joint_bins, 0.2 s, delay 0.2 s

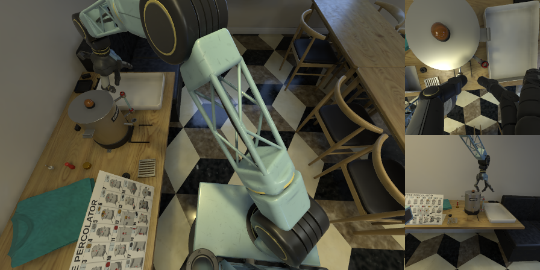R joints -44 44 11 72 -3 57 57, 591 667 329, 2 16 -99, 100 -8 1, 22, tips 0 -24 176, 30 118 163, 0 22 178, -30 125 157. Torso joints 571. Base. Camera 13 209 926, 50 4 -86, 8 -100 0

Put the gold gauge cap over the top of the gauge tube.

128 128 128 128 128 128 128 38 128 128 128 128 128 128 128 128 128 128 128 128 128 91 127 144
